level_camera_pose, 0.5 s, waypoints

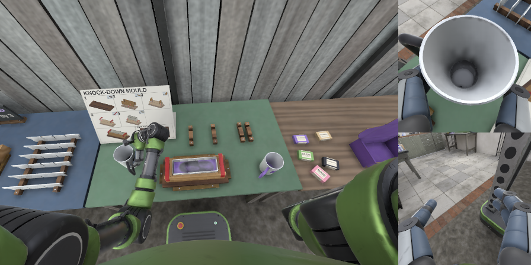R 586 756 -72, -56 34 -75, -80 0 60, 107, tips 0 -63 145, 12 61 147, -12 61 147. L -344 764 313, -54 70 -47, -64 1 77, 75, tips 0 48 145, 12 -45 146, -12 -44 146. Base. Camera 1704, 0 86 51, 100 0 0
R647689232444534425420500560107t500500500i500500500m500500500 L414691328446570453436501577075t500500500i500500500m500500500 B500500500

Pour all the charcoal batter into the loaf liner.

R647689232444534425420500560108t500499500i500501500m500501500 L396700330450570449429501570060t500478498i500518498m500518498
